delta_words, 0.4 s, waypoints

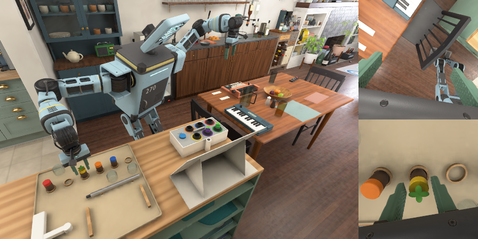R -452 694 553, 0 100 0, -77 0 -63, 40. L 365 367 1306, 0 100 0, -59 0 -81, 110. Base. Camera 756, 1 58 81, 100 -1 0

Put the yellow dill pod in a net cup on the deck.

R right 0 close 40 L right 0 B500500500
